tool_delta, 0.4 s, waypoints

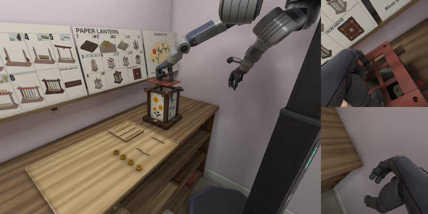R 458 280 948, 0 100 0, 3 0 100, 34, tips 15 23 125, 24 71 126, 6 71 125, -10 40 67, -21 39 60. L 31 249 901, 4 100 2, 82 -2 -57, 25, tips 16 -19 107, 17 -73 107, 6 -45 63, -10 -42 56, -22 -41 51. Base. Camera 498, 1 41 91, 100 -3 0

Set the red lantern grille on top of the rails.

R500500500500500500501t500500500i500500500m500500500r500501499l500500500 L501499502497506500485t500492498i501506498m500500500r500500500l500500500 B500500500
